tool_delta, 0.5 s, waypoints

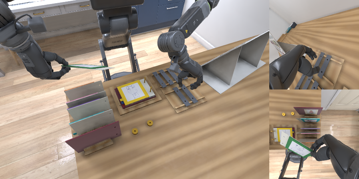R -238 328 359, 27 66 70, -8 74 -67, 0, tips 15 40 124, 24 54 126, 7 54 125, -10 43 56, -22 42 51. L 229 476 397, 3 100 0, -98 3 19, 32, tips 15 -21 124, 23 -68 125, 7 -68 125, -10 -40 66, -21 -39 60. Base. Camera 556, 0 79 62, 100 0 0

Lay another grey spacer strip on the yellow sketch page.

R512524522533517524500t503525489i497488495m499490495r500499500l501499501 L488477506500498443497t500496500i500500500m500499500r501500500l500500500 B500500500
